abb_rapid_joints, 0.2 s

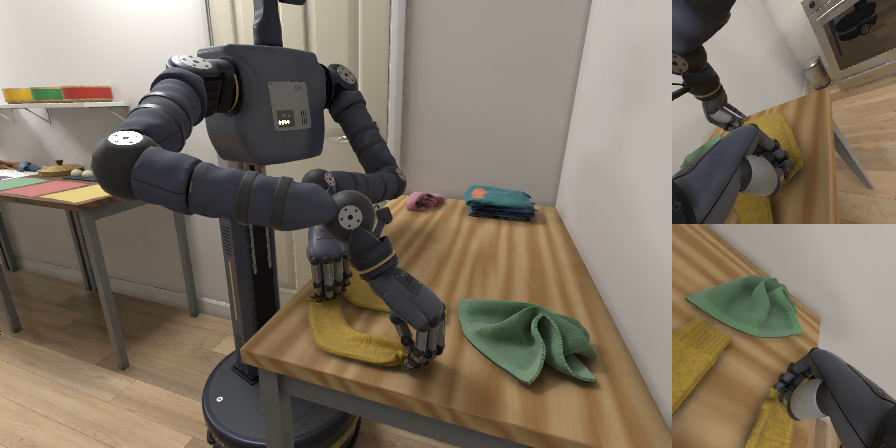R joints 61 46 -79 86 54 -48 31, 613 -231 815, -6 -1 -100, 96 28 -6, 0, tips 15 50 120, 21 56 126, 4 55 124, -13 50 122, -28 53 109. L joints 39 -1 -80 97 8 -73 49, 394 -197 815, 8 -7 -99, -77 63 -11, 0, tips 13 -50 119, 20 -54 125, 3 -54 124, -12 -50 122, -28 -52 109. Torso joints 698. Base. Camera 839 -647 1172, -63 71 -32, 75 66 -2
T_ROB_R: MoveAbsJ [61.3,46.3,-79.3,85.6,54.4,-48.1,31.3], vmax, fine, tool0;
T_ROB_R: g_MoveTo 0.0;
T_ROB_R: Set_thumb [14.6,49.5,120.0];
T_ROB_R: Set_index [21.3,56.1,125.7];
T_ROB_R: Set_middle [3.9,54.6,124.4];
T_ROB_R: Set_ring [-12.8,50.3,121.8];
T_ROB_R: Set_little [-28.1,52.9,109.2];
T_ROB_L: MoveAbsJ [39.4,-1.1,-80.1,96.8,7.7,-73.0,49.4], vmax, fine, tool0;
T_ROB_L: g_MoveTo 0.0;
T_ROB_L: Set_thumb [13.4,-50.2,119.2];
T_ROB_L: Set_index [20.0,-53.8,125.0];
T_ROB_L: Set_middle [3.2,-54.0,123.8];
T_ROB_L: Set_ring [-12.4,-50.0,121.6];
T_ROB_L: Set_little [-27.5,-52.1,109.3];
Set_torso [697.7];
Set_base [0.0,0.0,0.0];

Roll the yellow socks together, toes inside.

T_ROB_R: MoveAbsJ [61.6,47.0,-79.0,87.1,53.8,-49.0,32.0], vmax, fine, tool0;
T_ROB_R: Set_thumb [18.9,69.1,109.3];
T_ROB_R: Set_index [19.6,37.8,118.0];
T_ROB_R: Set_middle [4.9,46.9,121.1];
T_ROB_R: Set_ring [-12.7,50.1,121.8];
T_ROB_R: Set_little [-27.1,51.9,109.2];
T_ROB_L: MoveAbsJ [40.0,-1.3,-79.5,97.7,8.7,-74.7,48.8], vmax, fine, tool0;
T_ROB_L: Set_thumb [19.0,-68.3,109.2];
T_ROB_L: Set_index [19.7,-37.7,117.3];
T_ROB_L: Set_middle [4.1,-47.7,120.9];
T_ROB_L: Set_ring [-12.4,-50.7,121.6];
T_ROB_L: Set_little [-27.4,-52.1,109.3];
